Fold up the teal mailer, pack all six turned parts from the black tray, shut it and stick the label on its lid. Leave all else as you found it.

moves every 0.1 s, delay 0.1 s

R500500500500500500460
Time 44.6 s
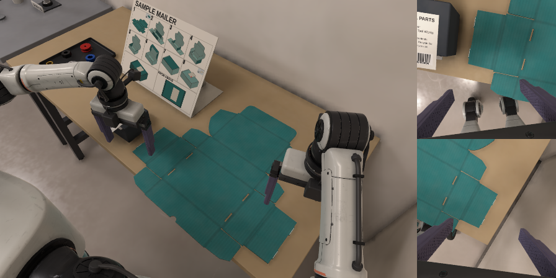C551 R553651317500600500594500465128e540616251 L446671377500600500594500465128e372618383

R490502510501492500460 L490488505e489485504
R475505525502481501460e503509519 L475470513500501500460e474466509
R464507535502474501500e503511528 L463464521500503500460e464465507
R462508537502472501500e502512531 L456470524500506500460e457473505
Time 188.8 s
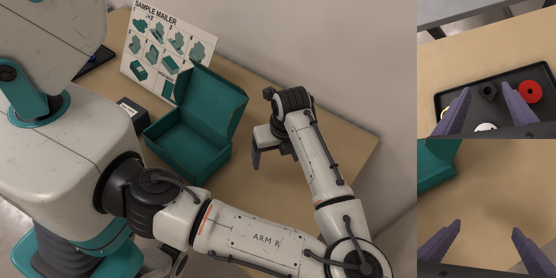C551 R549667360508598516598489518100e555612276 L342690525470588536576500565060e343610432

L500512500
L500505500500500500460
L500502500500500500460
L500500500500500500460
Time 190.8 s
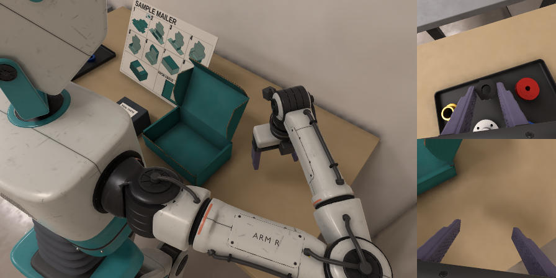C551 R549667360508598515598489518100e555612276 L344683523471588537578500563041e341609430

L540485462500514500500e473492483
L547495457500515500500e478498485
L550497456499516500500e484500488
L551497455499517500500e489499491
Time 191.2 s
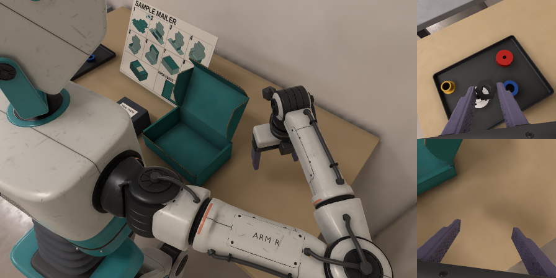C551 R549667360508598515598489518100e555611276 L365676505480588543591500542041e328604422

L551497454499517500500e493498494
L550497454499516500500
L551497454499516499500
L551497454499517499500
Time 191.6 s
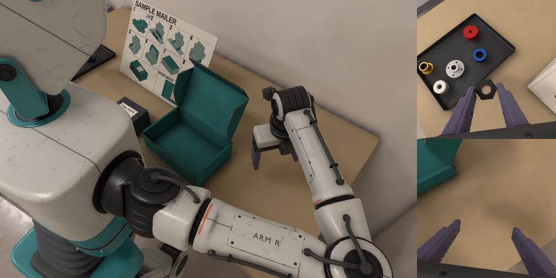C551 R549667360508598515598489518100e555612276 L387674485491588547598500519041e326603420

L551497454499517500500e513492509
L551498453499517500500
L552497453499517500500
L551497453499517500500
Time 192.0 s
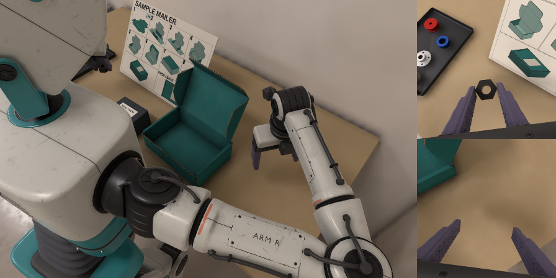C551 R549667360508598515598489518100e555612276 L409672465503588548600500493041e334600425

L550498453499517500500e533488517
L551497453499517500500e539488518
L551496453499516500500e544488517
L550497453499516499500e547490514
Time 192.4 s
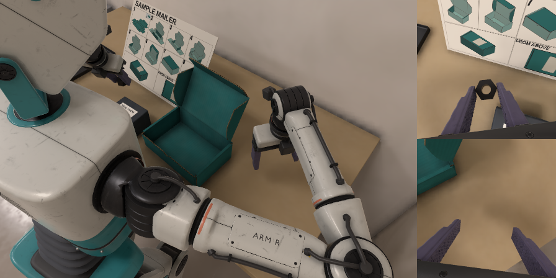C551 R549667360508598515598489518100e555612276 L429671447513588545596501472041e346596431

L550497453500517499500e551491511
L550496453500517499500e554491507
L550496453499517500500e555492503
L550496454499516500500e557494498
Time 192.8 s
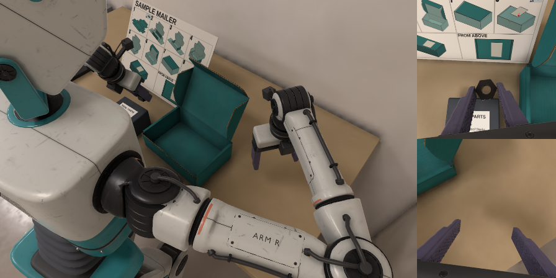C551 R549667360508598515598489518100e555612276 L451670426524588541586501449041e369592436

L550498454500515499500e558497494
L551501457500511499500e560500489
L553504460500507499500e562503483
L554507462e561507478
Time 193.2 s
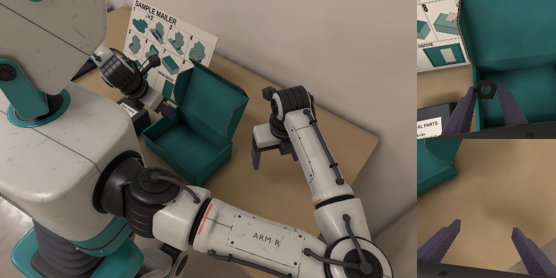C551 R549667360508598515598489518100e555612276 L473670407531588535575501433041e396590434

L555508464e558510473
L555509465e554513469
L552511467e548513466
L534522479e531517477
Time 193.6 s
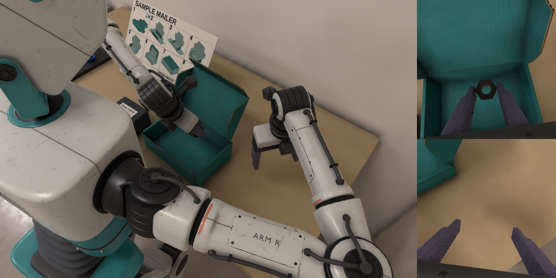C551 R549667360508598515598489518100e555612276 L500675389531588535574501432041e428595417

L512536494e513521492
L501541502e505523499
L499539503e503522500
L499529501e503515498
